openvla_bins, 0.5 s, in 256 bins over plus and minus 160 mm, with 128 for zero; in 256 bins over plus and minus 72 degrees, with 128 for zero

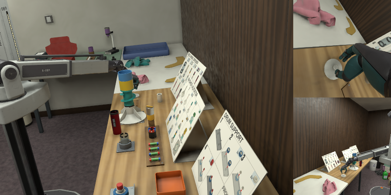R -99 -64 2167, 10 92 37, 76 -31 57, 37, tips 15 22 122, 24 73 123, 6 74 123, -9 31 78, -19 32 71. Base. Camera 1555, -10 -92 -37

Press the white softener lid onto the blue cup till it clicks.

129 136 131 128 128 128 100 128 128 128 128 128 128 128 128 128 128 128 128 128 128 128 128 128 128
